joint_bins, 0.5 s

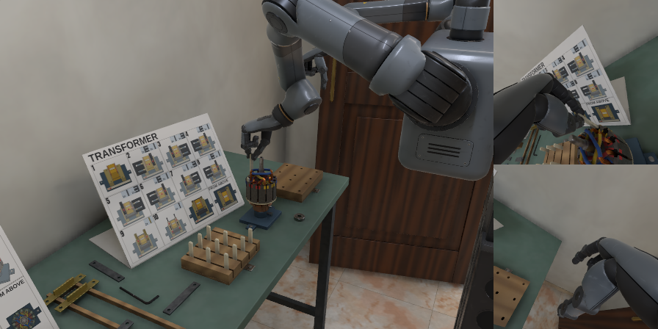R joints 116 117 -120 114 -96 50 -151, 499 -389 317, 0 0 -100, 99 -15 0, 50, tips 16 1 124, 28 91 126, 6 44 75, -13 40 66. L joints 118 21 -117 95 -111 67 -60, 535 -24 194, 16 12 -98, -95 -26 -19, 0, tips 16 -39 123, 24 -53 125, 6 -45 63, -14 -42 56. Torso joints 728. Base. Camera 16 1016 704, 41 -81 -42, -89 -46 0

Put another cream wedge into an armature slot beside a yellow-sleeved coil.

128 128 128 128 128 128 128 133 128 128 128 128 128 128 128 128 128 128 128 128 123 123 126 125 124 127 132 1 128 128 128 128 128 128 128 128 128 128 128 128 128 128 128 128
